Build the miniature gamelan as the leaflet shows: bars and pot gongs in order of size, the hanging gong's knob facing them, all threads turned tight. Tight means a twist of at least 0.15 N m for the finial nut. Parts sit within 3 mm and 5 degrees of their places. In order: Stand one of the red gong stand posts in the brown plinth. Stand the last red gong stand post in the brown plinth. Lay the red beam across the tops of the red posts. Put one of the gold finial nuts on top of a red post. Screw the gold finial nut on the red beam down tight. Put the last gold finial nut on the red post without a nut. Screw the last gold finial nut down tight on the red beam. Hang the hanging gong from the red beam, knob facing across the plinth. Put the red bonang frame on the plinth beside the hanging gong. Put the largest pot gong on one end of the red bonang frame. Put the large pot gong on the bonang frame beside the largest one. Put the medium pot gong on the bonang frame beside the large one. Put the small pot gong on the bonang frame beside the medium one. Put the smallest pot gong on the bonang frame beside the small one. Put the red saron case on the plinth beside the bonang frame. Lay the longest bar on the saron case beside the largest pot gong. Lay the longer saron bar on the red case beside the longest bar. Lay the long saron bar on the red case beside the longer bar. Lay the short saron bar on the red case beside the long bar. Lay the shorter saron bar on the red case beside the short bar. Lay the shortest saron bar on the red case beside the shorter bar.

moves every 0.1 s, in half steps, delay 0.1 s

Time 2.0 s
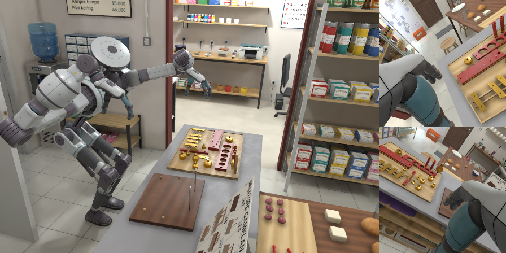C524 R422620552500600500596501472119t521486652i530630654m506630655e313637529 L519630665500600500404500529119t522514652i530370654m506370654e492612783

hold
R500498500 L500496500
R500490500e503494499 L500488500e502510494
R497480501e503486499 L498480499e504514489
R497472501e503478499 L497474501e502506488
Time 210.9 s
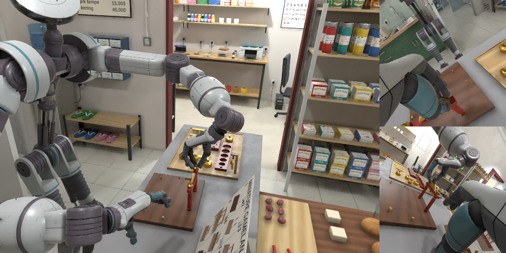C524 R476656415533588535559452565119t521486652i530630654m506630654e339637397 L515648491500600500597500477007t524455653i533430654m509426655e491569573

L500504504497396501500t500502500i500498500m500497500e508504608
L500502504497390501500t500504500i500496500m500497500
L499500504497390501500e497490625
L497502501496392500500t500502500e493476619
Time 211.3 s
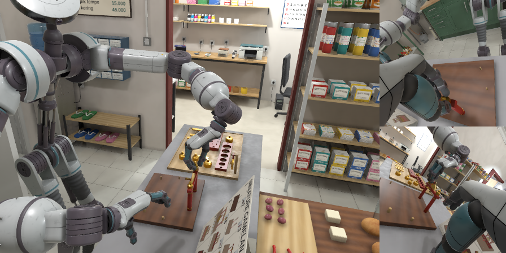C524 R476655415533588535559452565119t521486652i530630654m506630654e339637397 L515648491500600502586499551013t524458653i533427654m509423655e492568593

L497500501496400500500t499501500i500498500
L497500501496408500500t498501500i500498500e488450583
L497500501496420500500t498502501i500497501
L499498502496436499500e490430531
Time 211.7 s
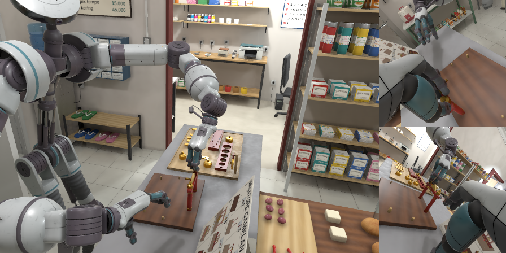C524 R476656415533588535559452565119t521486652i530630654m506630654e339638397 L515648491499600502530499595016t523460653i533425654m509423655e491560613

L500500500496446499500t499501500
L499500497498450499500e488402481
L498500499498454499500
L498498499499466497500
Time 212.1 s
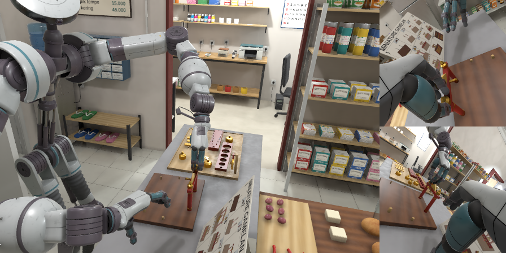C524 R476655415533588535559452565119t521486652i530630654m506630654e339637397 L515648491499600500486500599018t522461653i533423655m509423655e488536612

L496504500500478500500
L500500500500482500500
L504498501501484498500
L504500501501484498500e480434441
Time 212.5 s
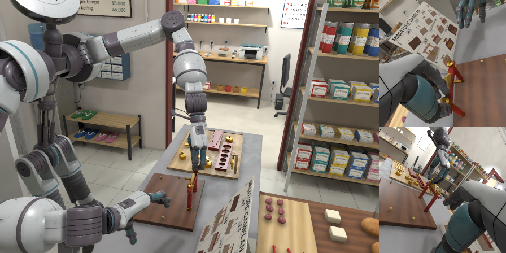C524 R476656415532588535559452565119t521486652i530630654m506630654e339637397 L515648491499600499472500596018t521461653i533423655m509423655e486525604

L498500499500484500500e484454453
L494502500502484501500
L500498500502482501500
L501504503500482500500e519558557
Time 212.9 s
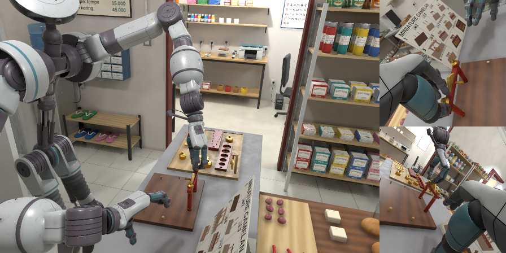C524 R476656415533588535559452565119t521486652i530630654m506630654e339637397 L514648491499600500461500592018t521461653i533423655m509423655e483516596

L503500503498482499500
L503500503500482500500
L501498498501482498500
L498500495501468498500
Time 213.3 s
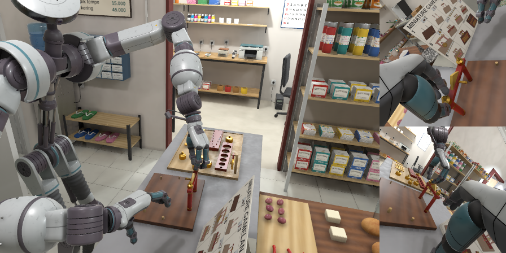C524 R476656416532588535559452565119t521486652i530630654m506630654e339637397 L515648492499600500449500586018t521461653i533423655m509423655e486526605

L497502497500442500500
L500502500500424500500e514546492
L502500501500408500500e512528457
L500500496501398498500e511518425
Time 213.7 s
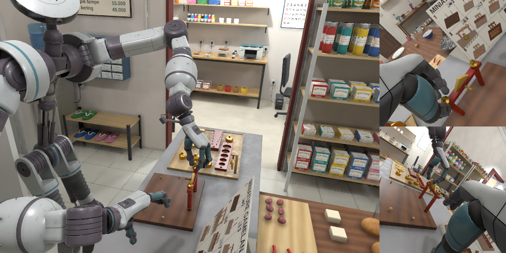C524 R476656415532588535559452565119t521486652i530630654m506630654e339637397 L515648491498600499416499554018t521461653i533423655m509423655e488535608

L496502494503392499500e509516403
L498502495504392500500
L500500496504392500500e503524392
L499502497504392500500
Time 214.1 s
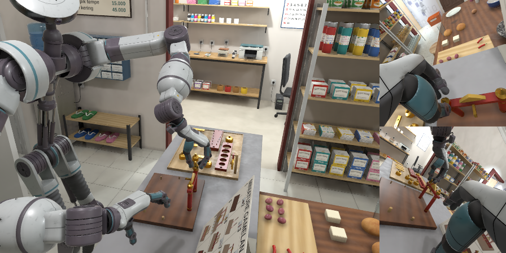C524 R476656415532588535559452565119t521486652i530630654m506630654e339637397 L515648491499600498403498477018t521461653i533423655m509423655e490540592

L499502497504390500500e497536402
L499502497504390501500
L499500497504392501500e489534421
L499502497505398504500e490530432
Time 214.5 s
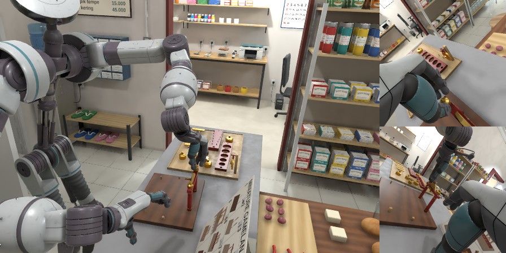C524 R476656415532588535559452565119t521486652i530630654m506630654e339637397 L515648491500600498450498413018t521461653i533423655m509423655e490548573

L499498497504432501500
hold
L500500500502496501500
hold
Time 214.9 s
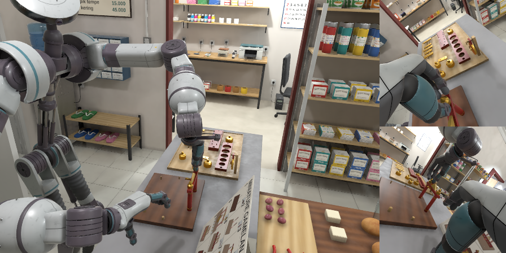C524 R476656415532588535559452565119t521486652i530630654m506630654e339637397 L515648490500600500488500401018t521461653i533423655m509423655e489553564

Lt500499500i500502500m500502500
Lt500495500i500505500m500505500
Li500505500m500505500
Lt500496500i500506500m500506500
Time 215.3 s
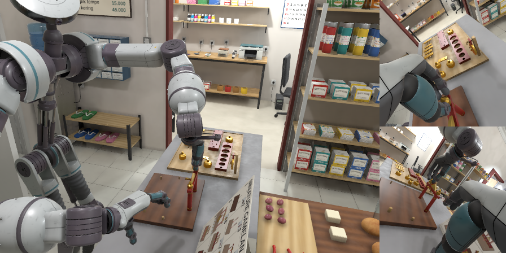C524 R476656415532588535559452565119t521486652i530630654m506630654e339638397 L515648490500600500488500401013t522459653i533426655m509426655e489553564

Lt500496500m500501499
Lt500497499i500502499m500503498
Lt501492497i499503498m500505497
Lt500493498i500502499
Lt500495498i500501499m499505498
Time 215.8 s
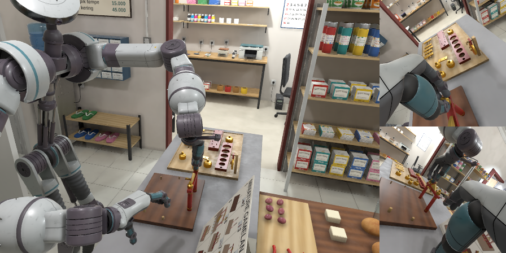C524 R476656415532588535559452565119t521486652i530630654m506630654e339638397 L515648490500600500488500401006t522455652i533431654m509426655e489553564

L500506500499514502500t500492497i500502499m499507497
L499514502499532502500
L497514501500562500500t501490497i499503499m500508497e502476522
L497512501498588499500t501486496i499504499m500509497e504460540
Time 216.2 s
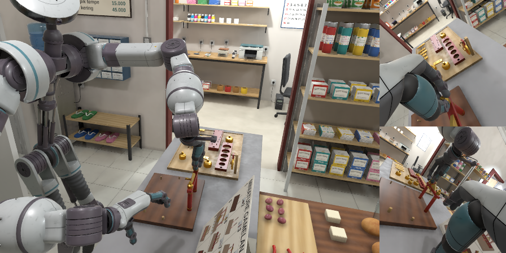C524 R476656415532588535559452565119t521486652i530630654m506630654e339637397 L515649490499600500464500407004t522454652i533432653m509427654e489550566

L497510501498602499500t501483494i499506498m500511496e509472566
L499510502499606502500t501482494e513494589
L501510503499606502500t500484494e510490596
L501510503497606501500i499505498e505478600
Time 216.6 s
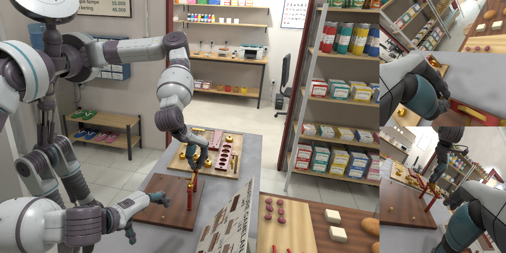C524 R475656415532588536559452565119t521486652i530630654m506630654e339638397 L514649491499600501414500450004t523454652i533433653m509427655e490546577

L499510502497606501500t500485495i499504499m499510496e499478603
L501510503497606501500t500485495i499503499m499509496e496484606
L500510504497608503500t500486495e493490602
L500510504497606503500e491490591
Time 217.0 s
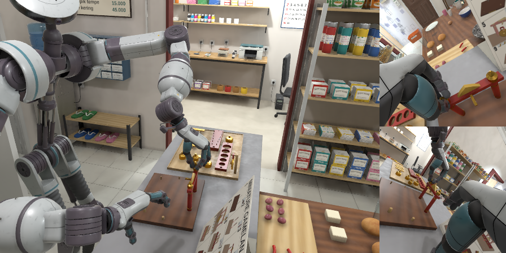C524 R475656415533588535559452565119t521486652i530630654m506630654e339638397 L514649491500600501403500526004t522454652i533433653m509427655e490541597

L500510504497594503500t500487496e489484562
L500512504499580504500m500508497e489474530
L501512503499570504500t500486496e490458498
L501512503499554502500e491454477
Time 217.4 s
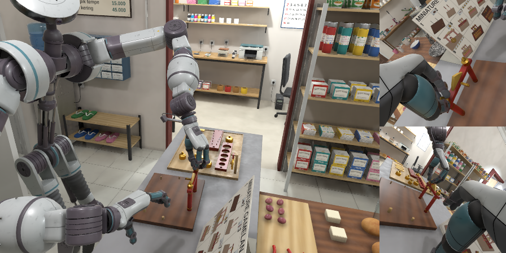C524 R476656415533588535559452565119t521486652i530630654m506630654e339637397 L514649491500600501440499580004t523454652i533433653m509427655e488535609

L501512503499536502500e491456467
L501512503501528503500t499487496i499503499e492464465
L502512501501526503500e497486480
L502512501499526502500t499489496e508530514
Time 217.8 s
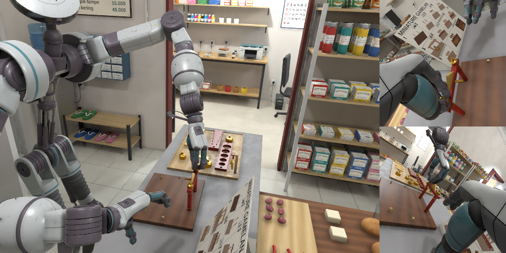C524 R475656415532588535559452565119t521486652i530630654m506630654e339637397 L514649491500600500467500594004t523454652i533432653m509427655e486525603

L502512501499526502500i500502499m499508497e517572545
L502512501501526503500t499489496m499507497e517594556
L502512501501528503500e514602553
L502512501502538501500t500488496i499503499m500508496
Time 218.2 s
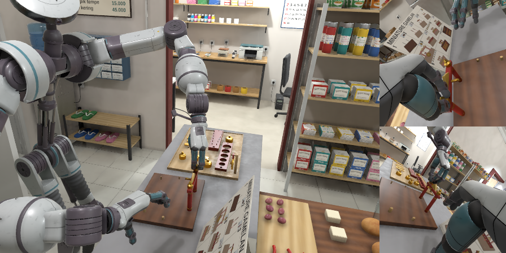C524 R476656415532588535559452565119t521486652i530630654m506630654e339638397 L514649491500600500484500599004t523454652i533432653m508428655e488536611

L502512501502548501500t500487496i499504499
L502512501499552502500t500486495m500508496
L502512501499556504500
L502512501501568503500e508572467
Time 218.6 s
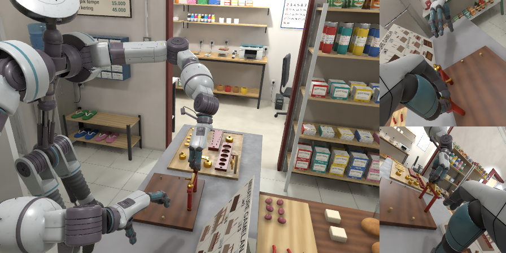C524 R476656415532588535559452565119t521486652i530630654m506630654e339637397 L515649491500600499519501598004t524454652i533433653m509428654e490556618

L503512499502580501500e510558440
L503512499502592501500e511548416
L503512499502600501500e510536395
L501512498504604501500e508524379
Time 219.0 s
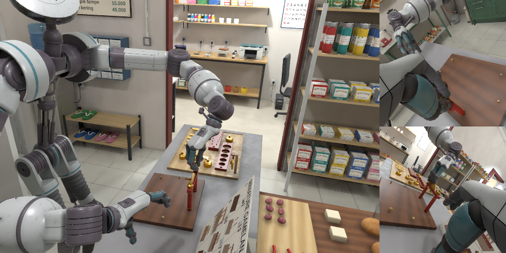C524 R476656415532588535559452565119t521486652i530630654m506630654e339637397 L515649491500600498573501569003t524453652i533432653m509427654e491569607

L501512498504606500500e502512372
L501512498504608500500e496498375
L499512497504606500500e492484381
L499510497504578500500e492486415
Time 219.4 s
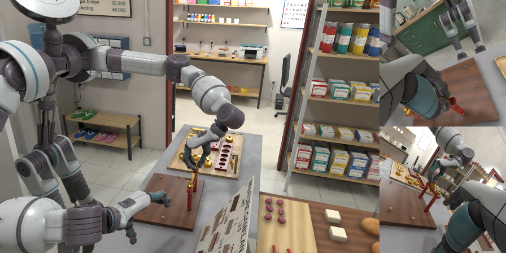C524 R476656415532588535559452565119t521486652i530630654m506630654e339637397 L515649491499600498600501497003t524454652i533433653m509427654e492571583

L501510498503536499500
L500510500503510499500
hold
hold
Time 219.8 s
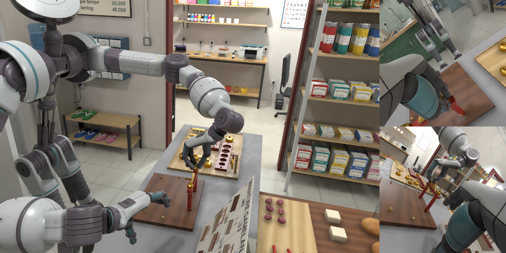C524 R476656415532588535559452565119t521486652i530630654m506630654e339638397 L515649491499600499596501471003t524454652i533433653m509428654e491569573

L500506500t500493498i499502499m500504498
L500498500t500501500i499500500m500501500
L499496502i500499500m500499500
Lt500501500
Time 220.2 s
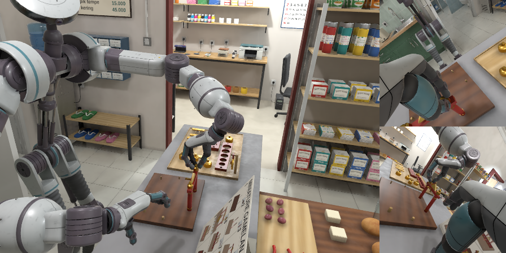C524 R476656415532588535559452565119t521486652i530630654m506630654e339638397 L515649491499600500596501471006t524455652i533431654m509427654e491569573

L498498499500472500500i500499500m500499500
L498500499500430500500t500501500i500498500m500498500e506504562
L501502503498402499500t500503500i500497500m500497500
L502502505498392499500t500503500i500497500e506498618
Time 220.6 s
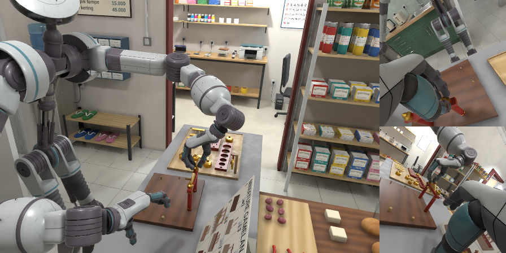C524 R476656415533588536559452565119t521486652i530630654m506630654e339637397 L515648490500600501599500514010t524457652i533429654m509425654e492569584

L498504506497390501500t500502500
L497498501496390500500i500498500m500499500e495480626
L497498501496396500500
L497498501496404500500t499500500i500498500e487454589
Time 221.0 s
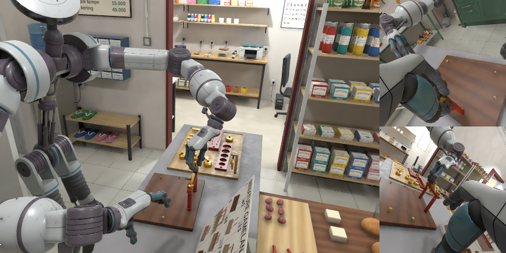C524 R476656415533588535559452565119t521486652i530630654m506630654e339638397 L515649491500600502566499575014t524459652i533426654m509423654e492566603

L497502501496414500500t499502501i500498501
L498498499494428500500t498502501i500497501e489432541
L497500501496442500500
L498500499498448499500t499501500e491410490
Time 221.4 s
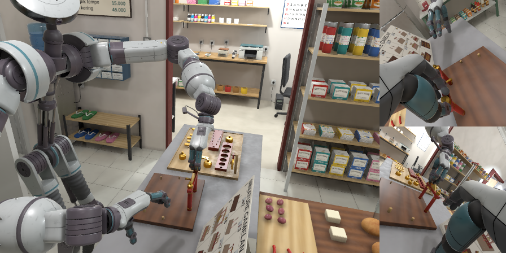C524 R476656415532588535559452565119t521486652i530630654m506630654e339638397 L515649491499600500512500599017t522461653i533424655m509423654e490554616

L499500497498450499500m500499500
L498498499498462499500e485394449
L497498501500476500500
L500500500501482498500
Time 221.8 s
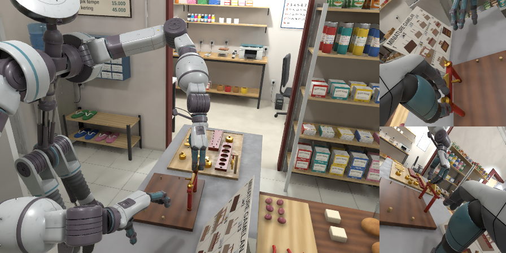C524 R476656415532588535559452565119t521486652i530630654m506630654e339638397 L515648491499600500480500598019t522461653i533423655m509422654e488534610

L499504502501482498500
L504498501501482498500e479432443
L500498500500484500500e485458460
L496504500502484501500
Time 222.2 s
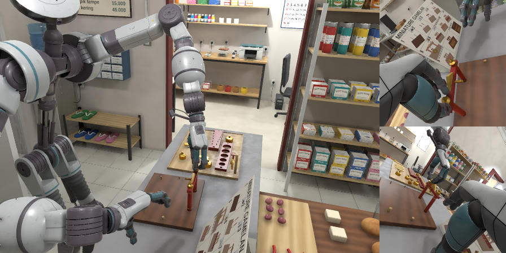C524 R476656415532588535559452565119t521486652i530630654m506630654e339637397 L515648491499600499467500594019t522461653i533423655m509422654e484518598

L497502501502484501500
L503498499500482500500
L504500501500482500500e516556553
L504500501498482499500
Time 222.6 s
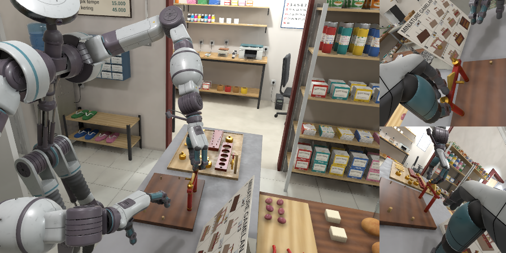C524 R476656415532588535559452565119t521486652i530630654m506630654e339638397 L514649491499600500456499590019t522461653i533423655m509422654e484520600

L502500501498482499500
L498502499500476500500
L497500497502452501500e510540512
L499500497501430498500
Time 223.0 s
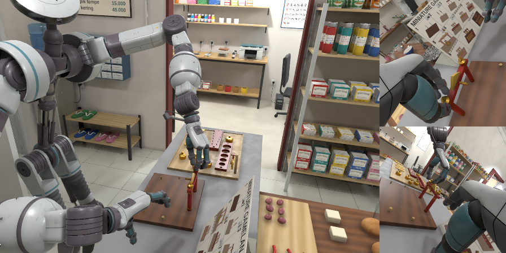C524 R476656415532588535559452565119t521486652i530630654m506630654e339637397 L514649491499600500440499580019t522461653i533423655m509422654e487530608

L499500497501414498500e513536471
L501500498501402498500e512520436
L500500496501394498500e509514409
L498502495503392499500
